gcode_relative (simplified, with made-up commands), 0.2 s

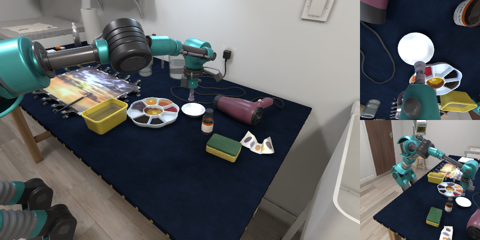R 602 -335 67, 0 0 -100, -84 -54 0, 40. Camera 24 -730 454, 65 50 -57, 63 -78 3

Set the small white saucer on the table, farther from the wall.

G91 G1 X7.5 Y-0.8 Z-8.9 A0.1 B-0.4 C-0.9 S40.0
